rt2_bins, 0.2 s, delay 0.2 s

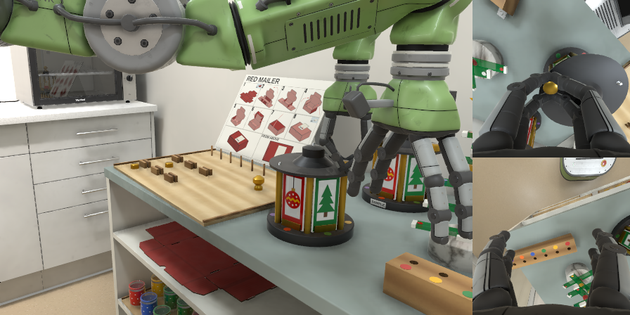R 484 -332 175, 0 0 -100, 0 100 0, 126, tips 18 -74 147, 18 74 147, -18 74 147, -18 -74 147. L 579 -75 154, 0 0 -100, -80 60 0, 0, tips 19 4 145, 18 -5 146, -18 -4 146, -18 5 146. Base. Camera 135 -702 353, 33 91 -25, 94 -34 1

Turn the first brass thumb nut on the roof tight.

0 128 128 128 128 128 128 0 128 128 128 128 128 128 128 128 128 128 128 128 128 128 128 128 128 44 254 128 128 128 128 128 128 128 128 128 128 128 128 128 128 128
